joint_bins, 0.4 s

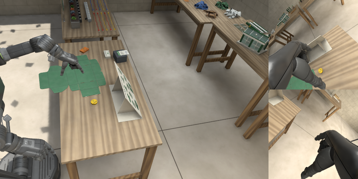R joints 53 108 -27 106 104 -76 7, 328 -508 455, 0 0 -100, 100 0 0, 72, tips 15 -12 123, 15 105 124, 6 43 74, -10 40 66, -21 39 60. L joints 104 3 -62 76 60 -108 63, 502 -50 510, 0 0 -100, -100 0 0, 72, tips 15 12 123, 15 -105 124, 6 -43 74, -10 -40 66, -21 -39 60. Torso joints 377. Base. Camera 523 -1035 1324, 25 67 -70, 96 -27 9

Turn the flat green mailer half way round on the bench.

128 128 127 127 128 128 127 191 128 128 128 128 128 128 128 128 128 128 128 128 128 128 128 128 127 128 127 128 128 128 191 128 128 128 128 128 128 128 128 128 128 128 128 128 128 128 128 129 230 126
